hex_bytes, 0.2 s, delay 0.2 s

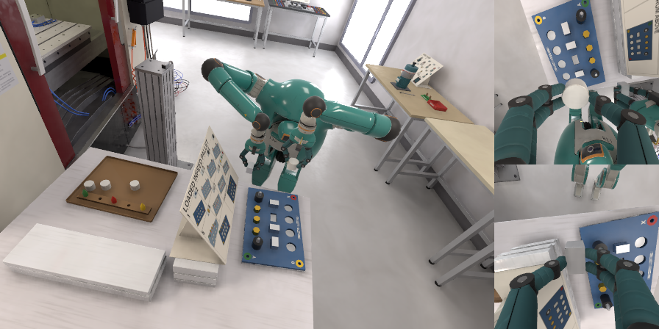R 139 774 854, 0 100 0, 98 0 -21, 23, tips 0 -21 145, 12 18 146, -12 18 146. L 276 615 732, 0 100 1, -91 -1 40, 32, tips 0 25 145, 12 -25 146, -12 -24 146. Base. Camera 969, 10 67 74, 99 -15 0

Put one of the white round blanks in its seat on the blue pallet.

7AD87582B8008007E3F0680080080080080080080080080086A79C8B4800800800DE5800800800800800800800800800800800800
